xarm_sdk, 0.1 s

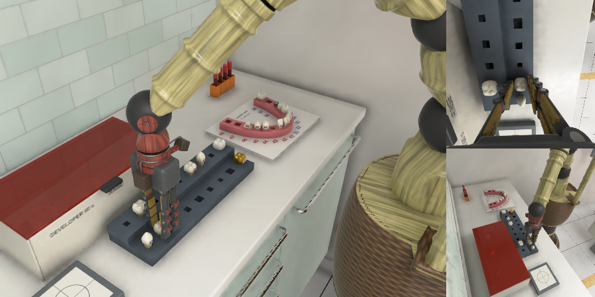R 499 371 57, 0 1 -100, -100 2 0, 36. Camera 30 828 710, 45 -68 -58, -83 -56 0
arm.set_servo_cartesian([498.7, 370.7, 56.6, -179.9, 0.3, -91.3])
arm.set_gripper_position(229)

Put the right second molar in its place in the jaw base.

arm.set_servo_cartesian([497.8, 370.7, 54.3, -179.8, 0.4, -91.3])
